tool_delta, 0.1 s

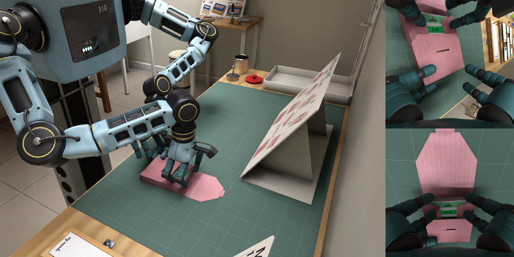R -30 534 573, -1 100 -2, -45 -2 -89, 48, tips 19 -32 116, 19 32 116, -19 32 116, -19 -32 116. L -127 518 630, -6 73 -69, -54 -60 -59, 45, tips 19 32 116, 19 -29 114, -19 -32 116, -19 32 115. Base. Camera 552, -1 55 84, 100 1 0

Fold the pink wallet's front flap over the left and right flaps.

R500501502499500500499t500500500i500500500m500503500r500494504 L499499503499499499506t500500500i500492503m500500500r500500500 B500500500
